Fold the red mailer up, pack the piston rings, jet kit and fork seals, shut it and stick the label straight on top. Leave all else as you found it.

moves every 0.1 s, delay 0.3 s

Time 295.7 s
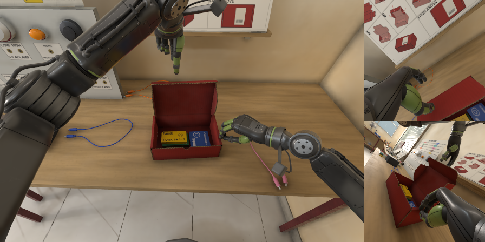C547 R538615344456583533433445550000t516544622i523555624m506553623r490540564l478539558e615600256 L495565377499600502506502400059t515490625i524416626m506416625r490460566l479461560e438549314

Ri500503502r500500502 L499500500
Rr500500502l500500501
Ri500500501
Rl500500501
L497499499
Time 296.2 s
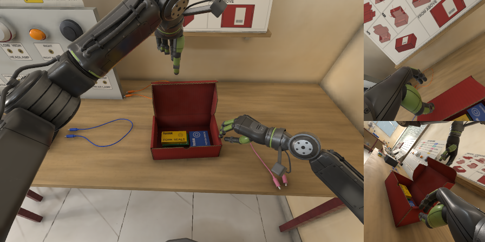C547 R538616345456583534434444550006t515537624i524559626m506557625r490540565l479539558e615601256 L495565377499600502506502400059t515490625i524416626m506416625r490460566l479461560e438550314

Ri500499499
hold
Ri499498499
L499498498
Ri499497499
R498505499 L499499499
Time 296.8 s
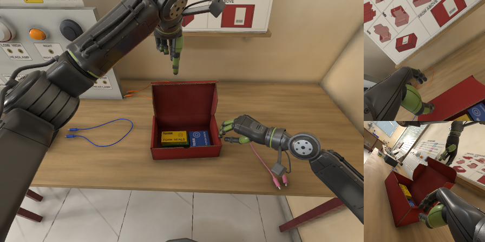C547 R538616345456583534434444550007t515537624i524559626m506558625r490540566l478539559e615601256 L495565377499600502506502400059t515490625i524416626m506416625r490460566l479461560e437550314

R498508499
R499510498i500497499
R499511498
R498512499i499495499
R497513499i499494499
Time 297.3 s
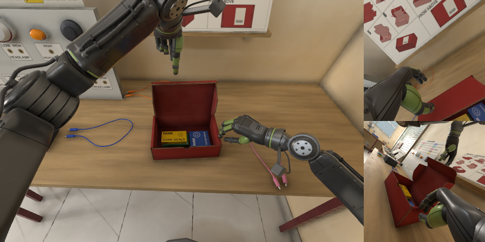C547 R538616345455582535434443550007t515537624i524559626m506558625r490540566l478539559e615601256 L495565377499600502506502400059t515490625i524416626m506416625r490460566l479461560e437550314

Ri499493499
hold
Ri499492498
Ri498491497
hold
R497514499i498491497 L499507501498500499500
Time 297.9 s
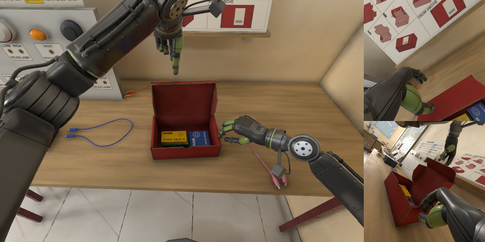C547 R538616345454582535435442550007t515537624i524560626m506558625r490540566l478539559e614602255 L495565377499600502506502400059t515490625i524416626m506416625r490460566l479461560e437550315

R498515499i499490497 L500515502496500499500
L500519500496500499500
Ri499489497 L500518495496500500500
L500515490495500500500e496506499
Ri497488496 L500515487495500499500e492502499
L499515487495500499500e492502499
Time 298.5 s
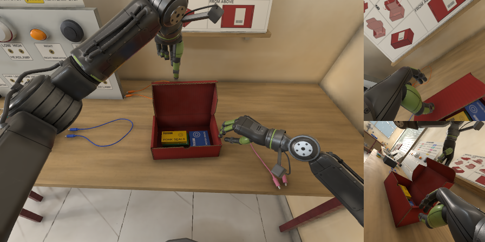C547 R539616345454581535435442550007t515537624i524560626m506558625r490540566l478539559e615602255 L495570377500600498506498400059t515490625i524416626m506416625r490460566l479461560e438553315

Ri497487496 L499516488495500500500t501497500i500503500m500504500e494503499
Ri498486496 L501517489494500500500t500491500i500505500m500505500e496503499
L502518491494500500500t500496500m500505500e499502500
Ri498486495 L503516491496501500500t500496500i500505500m500505500e495500499
R497515499 L502515490t501496500e494503499
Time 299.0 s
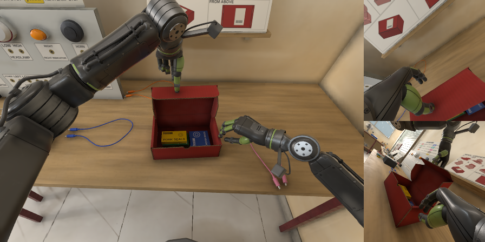C547 R539616345454581535435442550007t515537624i524560626m506558625r490540566l478539559e615602255 L496578370501599489506489401059t515491625i524417626m506417625r490460566l479461560e434555315

Ri497485494 L501514487502500500500t502498500i500501500m500501500e491507498
L501513485506500500500t502493499i500502499m500502499r500500499l500500499
L501513485510500500500r500500498l500500498
L501515485511499500500r500500497
Ri497485494 L501515485512499500500t502500501i500498501m500498501r500500501l500500501
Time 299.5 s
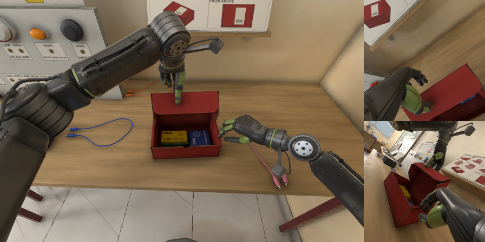C547 R539616345454581536436442550007t515537624i524559626m506558625r490540566l478539559e615602255 L497586363501599484505484401048t513486625i524423626m506423625r490460566l479461560e432556314

L501515485513500501500t502501501
L500516486513500501500
L500517487513500500500t502500500i500499500m500499500r499500502
Ri497484493 L500518489514500500500
L500520490515500501500t503499500
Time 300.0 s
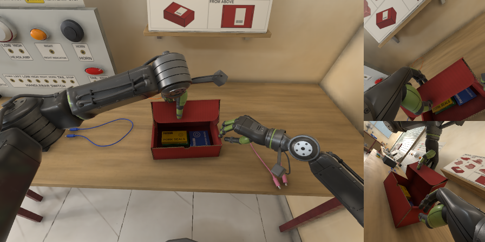C547 R539616346454581536436442550007t515537624i524559626m506558625r490540566l478539559e615602255 L498593355500600505506505400046t514484624i524423626m506423625r491460565l479461559e426562312

Ri496483493 L500521491514500501500
L500521493513500500500t502496500r500499503e499512497
Ri497482493 L500514497509500499500
Ri498482493 L500507501504500499500t502495500
Ri498481493 Lt501495500i500502500m500502500r500500502
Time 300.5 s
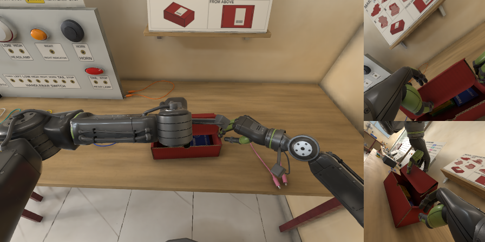C547 R539616346454581536436442550007t515537624i524559626m506558625r490540566l478539559e615602256 L498601349498595531505531405050t515487625i524422626m506422625r490460565l479461560e424569311

Lt501491499i500505499m500504499r500500499l500500498
Lr500499498
Ri496481492 L500505502498500500500r500500497l501500497
Rt500498500i496483492m500502500 L500509499495500499500r500500497
R501510499 L500510497492500499500t501493499i499501500r500500497l501499498
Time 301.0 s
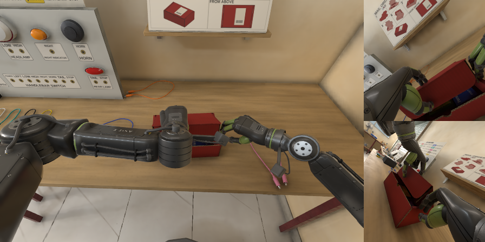C547 R539616346454581536436442550007t515537624i524559626m506558625r490540566l478539559e615602256 L498604347498592539505539408049t514487625i524423626m506423625r490460565l479461559e424571310

R505504500t500499500i499488495m500501500 L499509498491500499500t501495499m500501500l500500498
R517495502497499496500t500505499i501493498m500497500r500500499 L500507498489500500500t500498500i500501500m500501500r500500501l500500499
R532488504497498496500t501508498i500494498m500496499r500500498l501500499 L500505497487500500500t499500500i501499500m500499500l500501501
R535479507495498493500t500506499i501504502m500497499 L500502496487501499500t500502500i501498500m500499500l500500502
R531477509492499489500t500499500i501506502m500501500r499500500 L499501495487501498500t499500500i500499500m500501500
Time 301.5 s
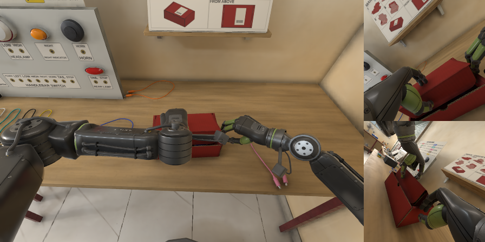C547 R539615345455582535435443550009t515535624i522558625m506559625r490540566l478539559e616601255 L498608345499595530506530405046t515486624i523425625m506424624r490459560l479460555e424573309

R527475511491499486500t499494501i501507502m500503501r500500501l500500501 L499502496487500499500t500503500i500498500m500499500e500497501
R526476512490499485500m500503501 L499503496487500499500t500503500i500497500m500498500
R522480510491500488500t500496501m500502501r500500501 L499503497488500499500t501509500i500488500m500489500r500500502l501500501
R515485506494501492500 L499504497489500500500i500487500m500488500l500500502
R507492502497500495500 L499504497491500500500m500488500r500500502
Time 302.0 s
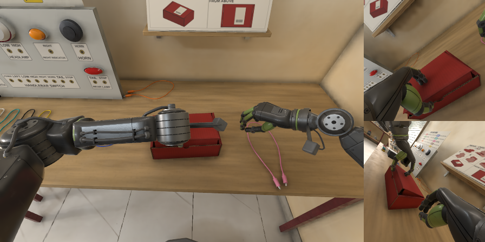C547 R556606349468592523426460554004t515538623i523557625m506557625r490540565l479539559e624586261 L498610342500600507505507400051t514488624i524422625m506420625r490460562l478461557e423573308

L500503498492500499500t500502500i499495500m500492501r500500502
R499499499 L500502498l501500501
L499501499i500501500
Li500502500r500500501
Li500502500m500499500
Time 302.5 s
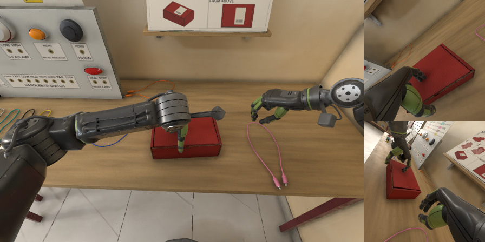C547 R564600352481597514421476557010t515534624i523559625m506559626r490540566l479539559e625578269 L498612340501599487505487401073t515496624i524408625m506408624r490460565l478461559e424573309

Lm500500501
Li500501500
R498499499 Lm500501501
R497499499
R497499499 L499500499499500500500m500501500
Lm500502500
hold
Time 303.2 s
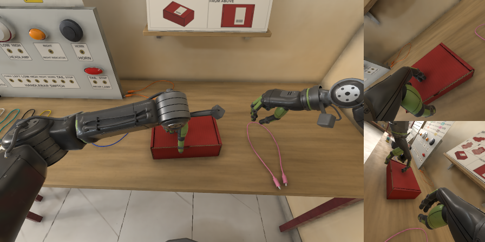C547 R564601352481597514421476557010t515534624i523559625m506559626r490540566l479539559e625579269 L498612340501599486505486401073t515497624i523410625m506407626r490460566l479461560e424573308

Lm500502500
Lm500503500
L499503498
L499504498
L499504499
L499505498
L499506498
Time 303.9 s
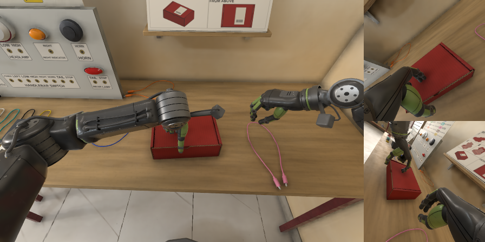C547 R564601352481597514421476557010t515534624i523559625m506559626r490540566l479539559e625579269 L498613340501599486505486401072t515497624i523410625m506410625r490460566l479461560e424574308

hold
L499507498
Lm500500501
hold
L499507497
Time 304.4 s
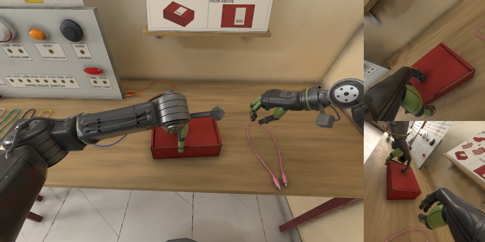C547 R564601352481597514421476557010t515534624i523559625m506559626r490540566l479539559e625579269 L498613341501599488505488401070t515497624i523411625m506411625r490460566l479461560e424574309

Li501498501m500499502
Lm500498502
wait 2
L498499499499500500500t500502500i501495500m500496501
L495497499500500500500t500494500i501502500m500505501
L486491502505500500500t500488500i500508499m500512499
L477484502511500501500t500488500m500511499
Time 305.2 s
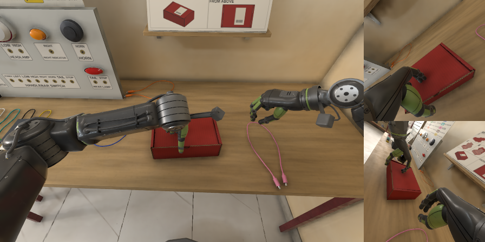C547 R564601352481597514421476557010t515534624i523559625m506559626r490540566l479539559e625579269 L498613341501599488506488401071t515497624i523410626m506411625r490460566l479461560e424574309

L470480501514500501500t500489500i500510499m500507499
L465482501515500501500t500493500i500512500m500505500
L459486500515500501500t500498500i500505500m500505500
L455490497514500501500t500498500i500505500m500505500e457495476
L452493495512500501500t500497500m500502500e454493470
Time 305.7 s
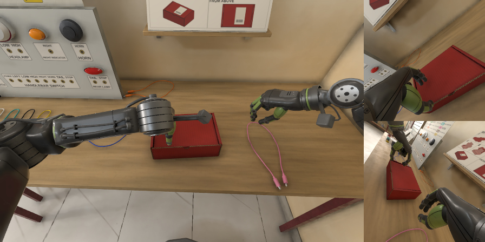C547 R564601352481597514421476557010t515534624i523559625m506559626r490540566l479539559e625579269 L488606342500600505506505400048t515483624i524420625m506421625r490460566l479461560e415572306

L450494494511500501500t501483497i499509499m500507498r500500498l500500498e452494463
L449495493511500501500t500494499i499503500m500504499r500500499l500500499e453496456
L449495493512500500500t500503500i500499500m500500501r500500501l500500501e457494450
L449496493512500500500m500497501r500500501l500500501
L448496493511500501500t500503501i500499501m500499501
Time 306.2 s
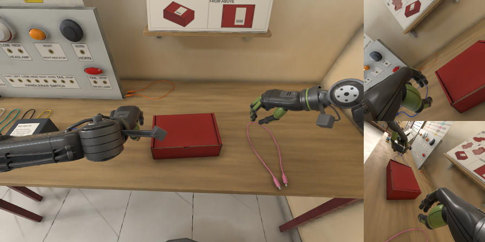C547 R564601352481597514421476557010t515534624i523559625m506559626r490540566l479539559e625579269 L462602341498596529505529405027t515472623i524430625m506430624r490460565l479461559e391569291

L448497493511500501500t500492499i500504500m500504499r500500499l500500499
L449497493512500501500t500498500i500503500m500502500r499500500l501500500
L449498493513499500500t501489498i500506499m500506499r500500499l500500499
L449498493512499500500t500503501i500500501m500500501r500500501l500500501
L449499493512500500500i500499500
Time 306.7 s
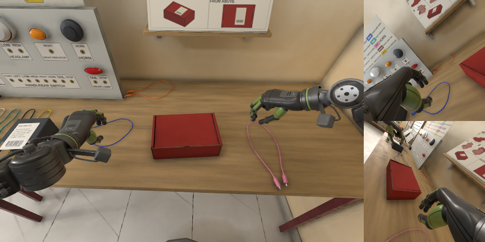C547 R564601352481597514421476557010t515534624i523559625m506559626r490540566l479539559e625579269 L434600339497587550504550413028t515474624i524430625m506431625r490460565l479461559e371565260

L453499493511500501500
L471500495506500501500m500499500
hold
L499499501501500500500
hold
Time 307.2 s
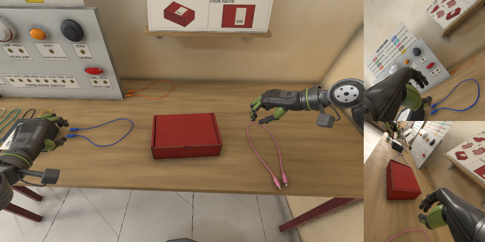C547 R564601352481597514421476557010t515534624i523559625m506559626r490540566l479539559e625579269 L408599336495574567504567426029t515475625i524431625m506431626r490460566l478461560e366554231

hold
hold
hold
L501499500
L502499500
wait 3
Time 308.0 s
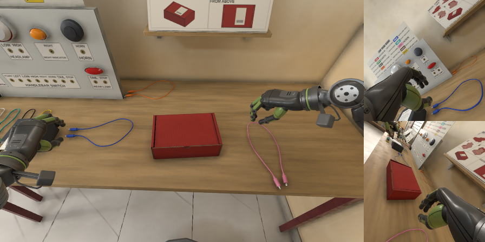C547 R564601352481597514421476557010t515534624i523559625m506559626r490540566l479539559e625579269 L407599336496574568504568426030t515476625i524431625m506431626r490460566l478461560e366553230

B499503500
B497512500
B495525499
B492537499
B489547499
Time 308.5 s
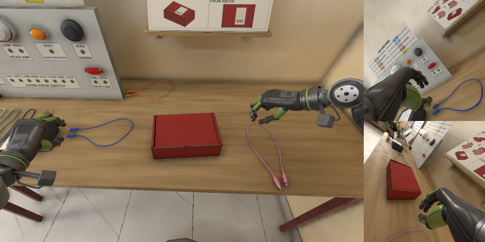C547 R564601352481597514422476557010t515534624i523559625m506559626r490540566l479539559e625579269 L407599336495574567504568426030t515476625i524431625m506431626r490460566l478461560e366553230

B488553499
B487556499
L502499500 B487556499
B488552499
B490545499
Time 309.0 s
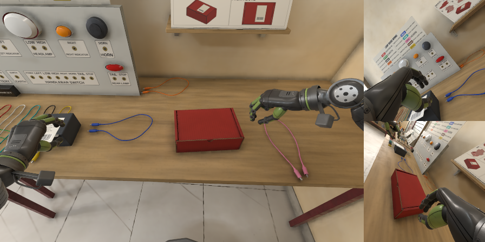C547 R564600352481597514421476557010t515534624i523559625m506559626r490540566l479539559e628579271 L407599336496574568504568427030t515476625i524431625m506431626r490460566l478461560e369553231

B492536499
B495524499
B498511500
hold
hold
